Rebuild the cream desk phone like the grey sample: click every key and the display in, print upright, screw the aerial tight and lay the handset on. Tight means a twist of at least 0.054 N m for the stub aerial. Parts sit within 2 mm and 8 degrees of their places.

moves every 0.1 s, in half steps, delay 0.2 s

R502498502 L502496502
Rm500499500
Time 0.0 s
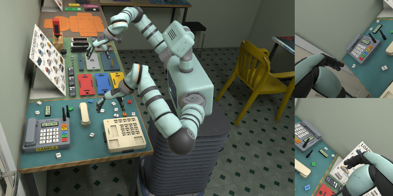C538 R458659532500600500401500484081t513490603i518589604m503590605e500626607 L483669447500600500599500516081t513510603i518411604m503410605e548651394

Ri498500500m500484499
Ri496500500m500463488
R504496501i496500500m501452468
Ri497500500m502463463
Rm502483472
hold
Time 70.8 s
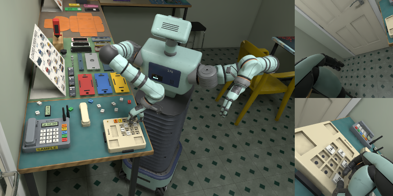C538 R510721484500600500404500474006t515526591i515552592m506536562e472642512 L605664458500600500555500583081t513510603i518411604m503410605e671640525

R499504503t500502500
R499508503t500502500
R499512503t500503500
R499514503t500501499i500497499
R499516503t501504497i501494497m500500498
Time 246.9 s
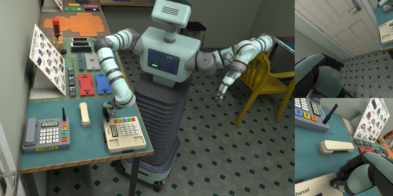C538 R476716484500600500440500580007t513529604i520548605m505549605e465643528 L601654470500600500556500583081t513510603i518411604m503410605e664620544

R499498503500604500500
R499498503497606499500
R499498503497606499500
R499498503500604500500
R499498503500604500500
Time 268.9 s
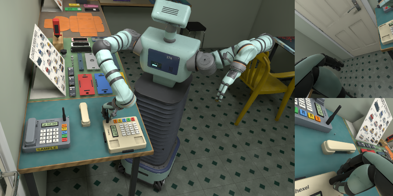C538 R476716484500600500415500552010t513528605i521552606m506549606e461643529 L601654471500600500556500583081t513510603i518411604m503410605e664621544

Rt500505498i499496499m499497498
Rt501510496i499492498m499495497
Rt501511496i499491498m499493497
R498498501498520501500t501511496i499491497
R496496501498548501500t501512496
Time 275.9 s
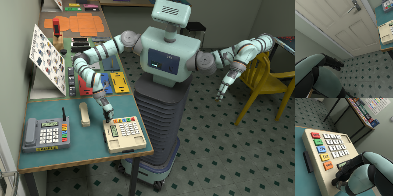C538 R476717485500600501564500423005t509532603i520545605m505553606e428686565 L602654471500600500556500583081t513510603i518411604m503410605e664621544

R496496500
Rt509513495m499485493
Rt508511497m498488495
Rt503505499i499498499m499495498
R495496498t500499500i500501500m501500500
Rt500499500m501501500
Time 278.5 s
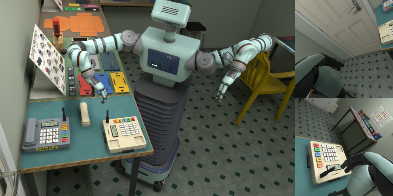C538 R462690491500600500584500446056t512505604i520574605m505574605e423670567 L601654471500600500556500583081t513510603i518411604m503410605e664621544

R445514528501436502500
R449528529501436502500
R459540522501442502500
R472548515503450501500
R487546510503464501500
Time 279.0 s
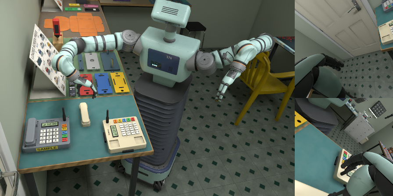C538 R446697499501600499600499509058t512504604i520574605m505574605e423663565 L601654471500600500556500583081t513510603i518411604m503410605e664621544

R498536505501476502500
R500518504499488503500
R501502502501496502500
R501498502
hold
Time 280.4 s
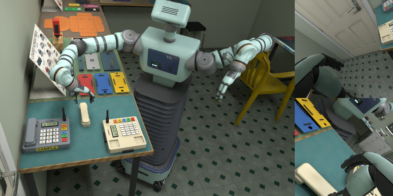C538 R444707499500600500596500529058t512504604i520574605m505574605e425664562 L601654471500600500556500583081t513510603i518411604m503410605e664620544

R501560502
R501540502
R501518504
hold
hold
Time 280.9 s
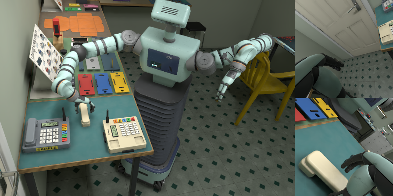C538 R444723499500600500596500529058t513504604i520574605m505574605e426672562 L601654471500600500556500583081t513510603i518411604m503410605e664621544

Rt500504500i500496500m500497500
R501498502t500506500i500494500m500495500
Ri500494500
Rt500505500i500494500m500495500
Rt500505500i500495500m500495500
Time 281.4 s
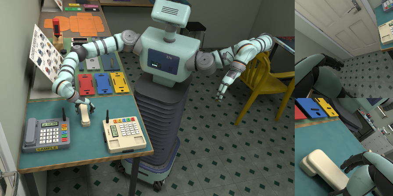C538 R444724500500600500596500529049t513509604i520569605m505571605e426673562 L601654471500600500556500583081t513510603i518411604m503410605e664621544

Ri500495500m500495500
Rt500504500i500495500m500495500
Rt500504500i500496500m500495500
Rt500504500i500496500m500495500
Rt500504500i500498500m500494500
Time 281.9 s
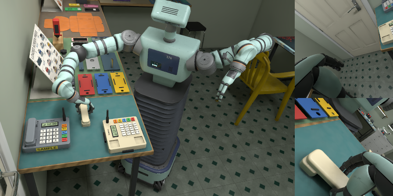C538 R444724500500600500596500529036t513514604i520562605m505563606e426673562 L601654471500600500556500583081t513510603i518411604m503410605e664621544

Rt500499500i500501500m500497500
Rt501508499i499497500m500496499
Rt501516497i499493499m500493497
Rt502523494i499489498m499490496
hold
Rt502523494i499489497m499488496
hold
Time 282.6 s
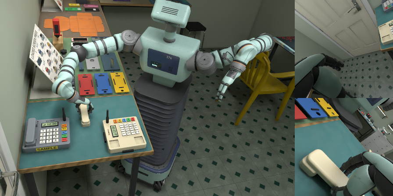C538 R444724500500600500596500529031t513517604i520560605m505560605e426673562 L601654471500600500556500583081t513510603i518411604m503410605e664621544

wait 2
R501488502
R501476502
R501464502
R501458502
R501470502
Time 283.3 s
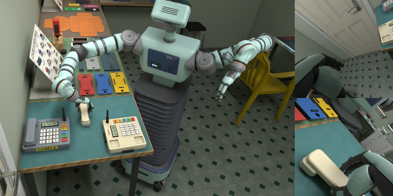C538 R444721500500600500596500529031t513517605i520560605m505560605e426671562 L601654471500600500556500583081t513510603i518411604m503410605e664621544

hold
hold
hold
hold
Re500478496
Re500458496
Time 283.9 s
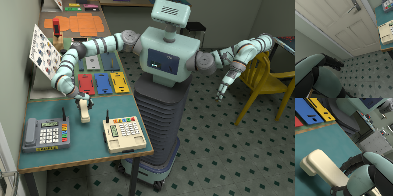C538 R444716499500600500596500529031t513517605i520560605m505560605e425669562 L601654471500600500556500583081t513510603i518411604m503410605e664621544

Re503456492
Rt501523494m500489497e505456491
Re508454488
Re510458487
hold
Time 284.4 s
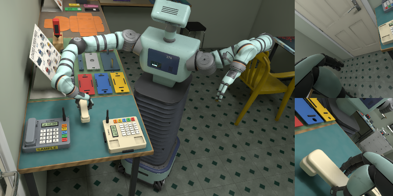C538 R444716500500600500596500529031t513517605i520560605m505560605e426657560 L601654471500600500556500583081t513510603i518411604m503410605e664621544

hold
hold
R500474504
R500450504499498498500e503474501
R503434503499482498500e512466487
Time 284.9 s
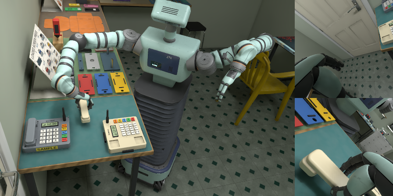C538 R444716499500600500596500529030t512517604i520560605m505560606e427654560 L601654471500600500556500583081t513510603i518411604m503410605e664620544

R508428499500462500500e526460468
R516432492501446502500
R522438485501438502500
R527450481500436500500
R532458479500434500500
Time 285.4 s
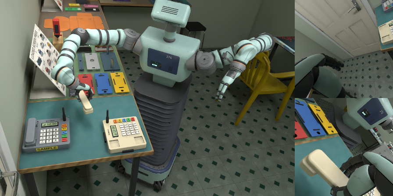C538 R445700499500600499585500553030t512517604i520560605m505560606e431644555 L601654471500600500556500583081t513510603i518411604m503410605e664620544

R534464478501432502500
R535470475501434502500
R535476475501434502500
R536482477501434502500
R536486477498436501500
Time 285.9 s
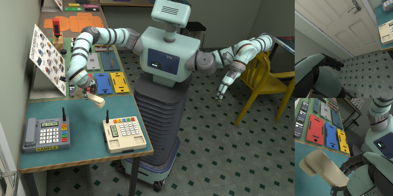C538 R454689491501600500532500595030t512517604i520560605m505560606e452632538 L601654471500600500556500583081t513510603i518411604m503410605e664620544

R534486476498436501500
R532488477500434500500
R532492479500434500500
R532492479500436500500
R532492479498436501500
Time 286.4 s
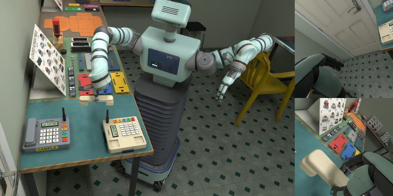C538 R463686484500600500475500597030t512517604i520560605m505560606e465628533 L601654471500600500556500583081t513510603i518411604m503410605e664620544

R532496479498436501500
R532496477498436501500
R531496479499436498500
R531496479499436498500
R531496479498436501500
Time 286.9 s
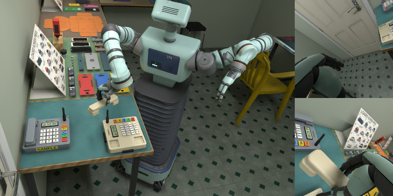C538 R472686477500600500423500564030t512517604i520560605m505560606e473624532 L601654471500600500556500583081t513510603i518411604m503410605e664620544

R532498477498436501500
R532498477499436498500
R530500477499436498500
R531500479497436499500e482504503
R532502479497436499500
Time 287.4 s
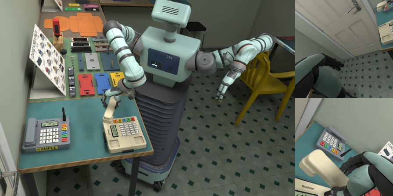C538 R482686470500600500400500506030t512517604i520560605m505560606e474621533 L601654471500600500556500583081t513510603i518411604m503410605e664620544

R532504477499436498500
R530506477500436500500
R530510477497436499500
R532512477499436498500
R530516477499436498500
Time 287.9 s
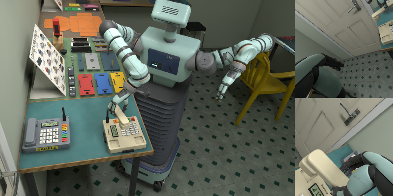C538 R492688462499600500419500441030t512517604i520560605m505560606e468623535 L601654471500600500556500583081t513510603i518411604m503410605e664620544

R528522478499436498500
R526530479499436498500
R521536483499436498500
R515546488499436498500
R508552493499438498500
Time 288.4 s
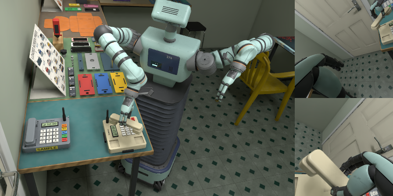C538 R500694456499600500464500407030t512517604i520560605m505560606e463629534 L601654471500600500556500583081t513510603i518411604m503410605e664620544

R502552499499442498500
R497550503499450498500
R495540504499466498500
R496526501499482498500
R499514503499492498500
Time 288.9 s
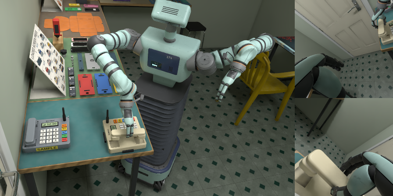C538 R503709454499600500523500403031t512517604i520560605m505560606e454644533 L601654471500600500556500583081t513510603i518411604m503410605e664620544

R500506504
hold
R497498503
hold
hold
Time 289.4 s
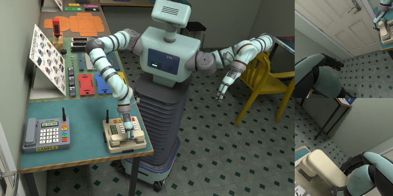C538 R503713454500600500529500404031t512517604i520560605m505560606e453647533 L601654471500600500556500583081t513510603i518411604m503410605e664620544

Rt503523494i499490498m500488495
hold
hold
R500496504
hold
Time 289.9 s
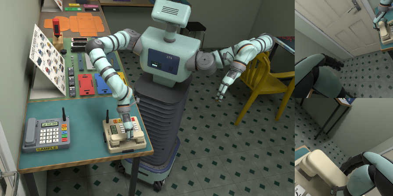C538 R503713454500600500529500404031t513517605i520560605m506560605e453647533 L601654471500600500556500583081t513510603i518411604m503410605e664620544

hold
R497500503501498497500
R496506501500498496500
R496508501
R499506503
R499504503
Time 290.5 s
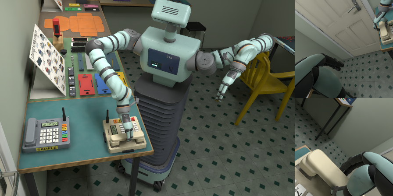C538 R502714454502600500530500404030t513517605i520560605m506560605e452648533 L601654471500600500556500583081t513510603i518411604m503410605e664620544

R499504503
R499502503
R499502503
R499502503
R500502504
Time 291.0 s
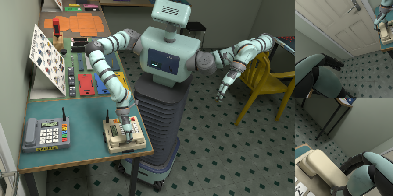C538 R502716453502600500530499405030t513517605i520560605m506560605e453650533 L601654471500600500556500583081t513510603i518411604m503410605e664620544

hold
hold
R499498503t501517496i499492498m499492497
Rt500506499i500497499m500497499
Rt500499500i500501500m500501500
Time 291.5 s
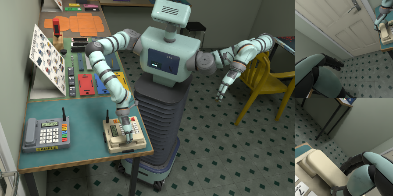C538 R502717454502600500530499404031t513517605i520560605m506560605e453650533 L601654471500600500556500583081t513510603i518411604m503410605e664620544

Rt500499500i500501500m500501500
Rt500498500i500502500m500502500
Rt500498500i500502500m500502500
Rt500495500i500506500m500506500
Rt500491500i500510500m500511500
hold
Rt500495500
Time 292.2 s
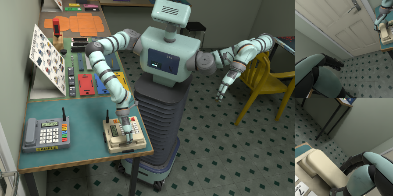C538 R502718453502600500530500404038t513513605i520564605m506564605e453650533 L601654471500600500556500583081t513510603i518411604m503410605e664620544

hold
hold
R499492503m499500500
R499474503
R500452504
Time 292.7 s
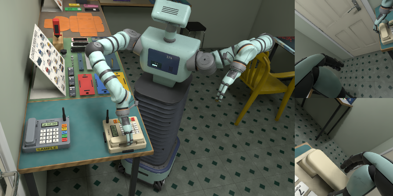C538 R502717453502600500530499404055t513505605i520572605m506573605e453650533 L601654471500600500556500583081t513510603i518411604m503410605e664620544

R503422512
R508398525
R516398552
R526412578502498499500
R531438589
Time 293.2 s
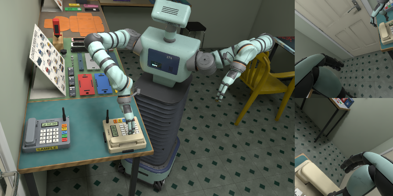C538 R504696459502600500529499404055t513505605i520572605m505573605e450636538 L601654471500600500556500583081t513510603i518411604m503410605e664620544

R532466586
R525484568
R516494547
R508498527
hold
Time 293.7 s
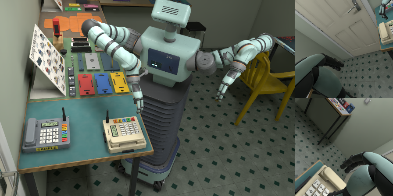C538 R511687478502600500530499405055t513505605i520572605m505573605e446627546 L601654471500600500556500583081t513510603i518411604m503410605e664620544

hold
hold
hold
hold
hold
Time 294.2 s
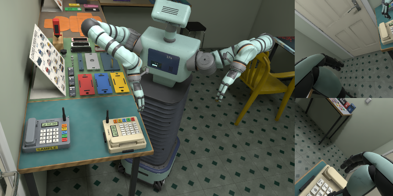C538 R512688479502600501530500405055t513505605i520572605m505573605e446627546 L601654471500600500556500583081t513510603i518411604m503410605e664620544

hold
hold
hold
hold
hold
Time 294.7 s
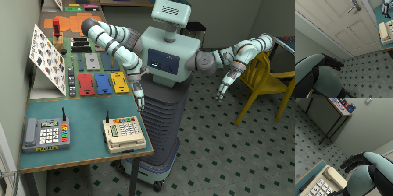C538 R512688479502600501530500405055t513505605i520572605m505573605e446627546 L601654471500600500556500583081t513510603i518411604m503410605e664620544

done
